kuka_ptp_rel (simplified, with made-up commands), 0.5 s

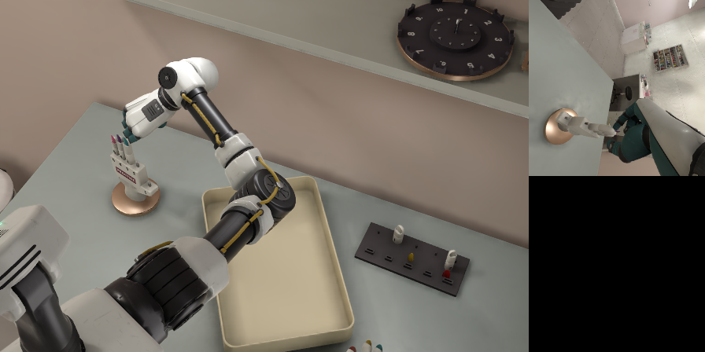R joints 22 60 83 95 -81 -100, 495 -484 1067, 53 -5 -84, 7 100 -1, 9, tips 15 30 124, 15 64 126, 6 43 74, -10 40 66, -21 39 59. Torso joints 446. Base. Camera -495 101 2290, 45 -44 -78, -71 -71 -1

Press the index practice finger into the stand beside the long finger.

PTP_REL {A1 -10.18, A2 5.50, A3 3.50, A4 -14.37, A5 4.30, A6 23.20}
GRIP(18.4)
SET_thumb({thumb_x 0.0, thumb_y -2.0, thumb_z 0.0})
SET_index({index_x 0.0, index_y 1.3, index_z 0.0})
